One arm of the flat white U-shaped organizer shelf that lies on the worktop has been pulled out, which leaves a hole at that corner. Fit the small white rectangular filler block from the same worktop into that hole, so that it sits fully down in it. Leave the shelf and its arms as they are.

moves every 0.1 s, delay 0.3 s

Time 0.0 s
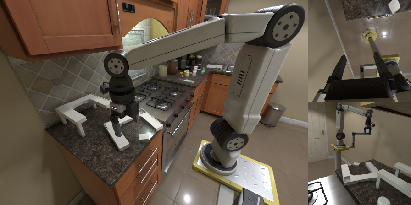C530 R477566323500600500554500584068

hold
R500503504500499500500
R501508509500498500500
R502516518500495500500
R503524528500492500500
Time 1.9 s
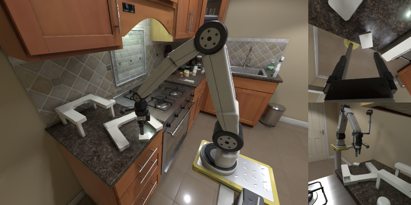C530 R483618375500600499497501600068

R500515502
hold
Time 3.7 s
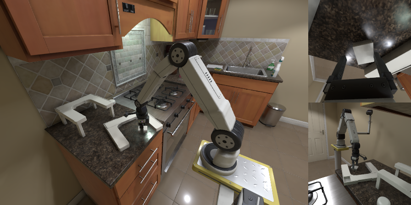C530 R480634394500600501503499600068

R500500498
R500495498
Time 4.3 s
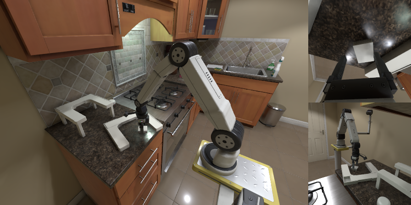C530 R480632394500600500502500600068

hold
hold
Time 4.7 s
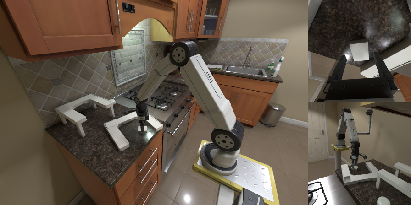C530 R480631396500600500496500600068

R499508500500499500500
R499510500
R500509500
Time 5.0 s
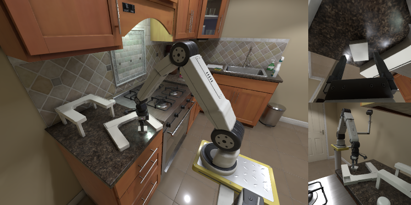C530 R480631396500600500496500600068

R500505500
R500502500
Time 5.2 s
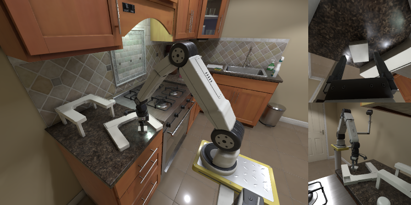C530 R480632396500600500496500600068

hold
hold
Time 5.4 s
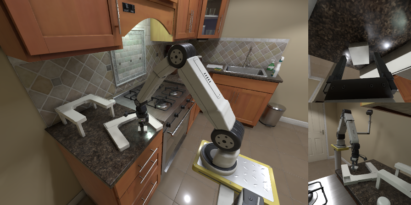C530 R480634396500600500496500600068

R500500500500500500460
R500500500500500500460
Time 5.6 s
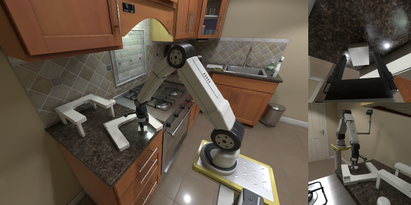C530 R480635396500600500496500600068

R500500500500500500460
R500500500500500500490
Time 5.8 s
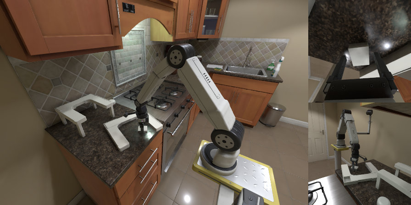C530 R480635396500600500496500600067

R500499500500500500490
R500493500500500500490
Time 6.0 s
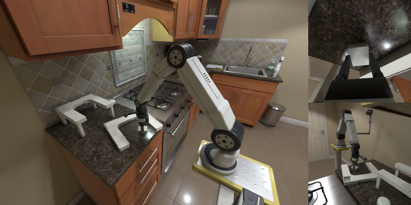C530 R480635396500600500496500600044

R500485501500501500500
R500477502500506500500
R500471505500512500500
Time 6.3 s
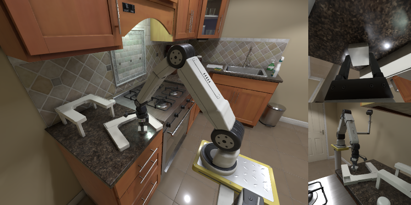C530 R480635396500600500496500600044

R499470512500515500500
R498473520500517500500
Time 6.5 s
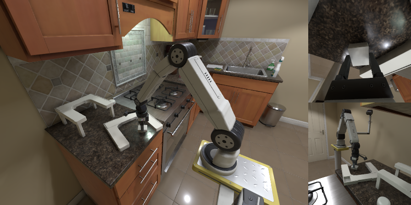C530 R480630396500600500497500600044

R497480526500518500500
R496486530500519500500
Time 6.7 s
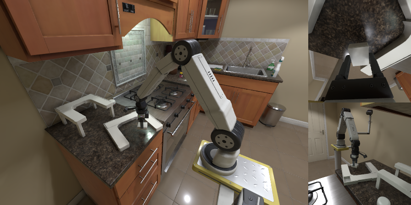C530 R480626397500600500504500600044

R496493532500519500500
R496498532500518500500
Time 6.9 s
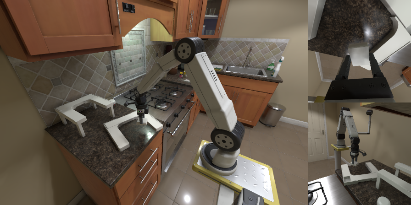C530 R479620401500600500517500599044

R496500533500518500500
R496500533500518500500
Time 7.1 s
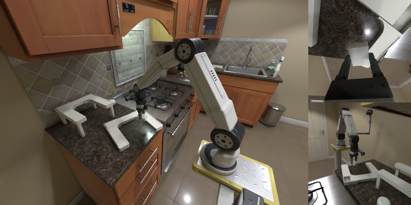C530 R478616409500600500534500594044

R496500534500518500500
R496501534500518500500
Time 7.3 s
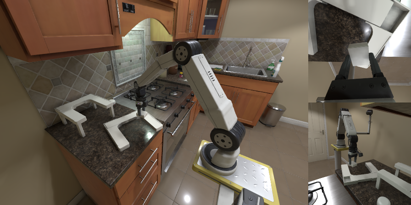C530 R478616415500600500543500590044

R496503535500518500500
R496505535501517500500
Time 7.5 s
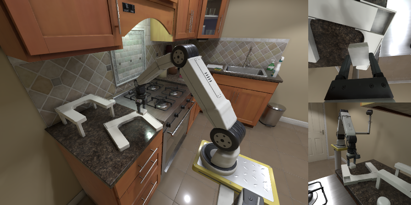C530 R477616422500600500555500583044

R496510529501512500500
R497514522500507500500
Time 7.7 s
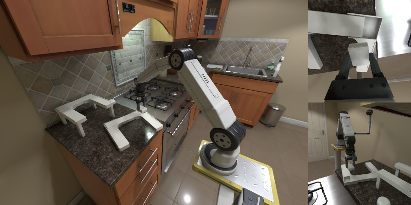C530 R476616429500600499566500575044

R499515512
R500512504
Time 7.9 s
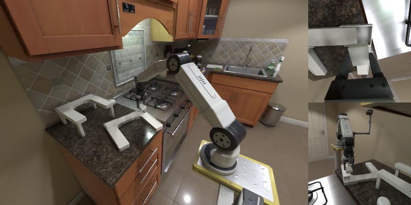C530 R475617438500600500577500564044

R500507500
hold
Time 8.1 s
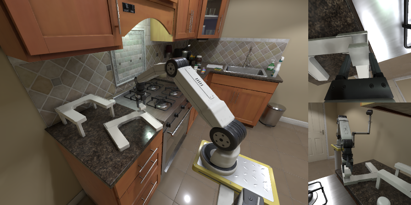C530 R475620442500600500579500562044

hold
hold
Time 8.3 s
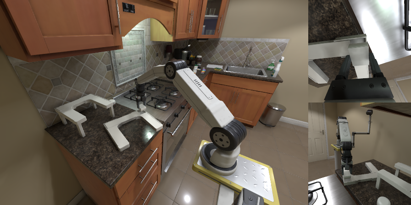C530 R475623443500600499579500561044

R500505500
R500511501
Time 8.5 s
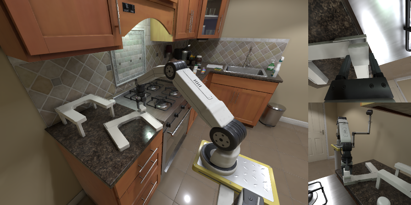C530 R475623443500600500579500561044

R501512501
R501510500
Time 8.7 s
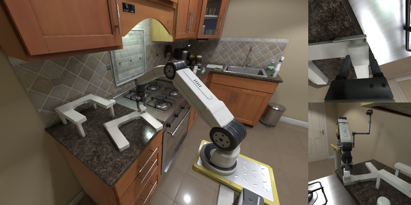C530 R475623443500600500579500561044

R500510500
R500510500
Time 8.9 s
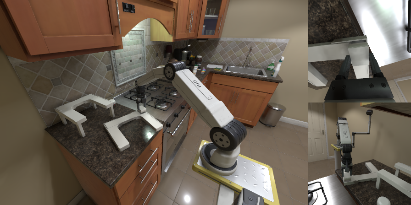C530 R475627443500600500579500561044

R500511500
R500514499
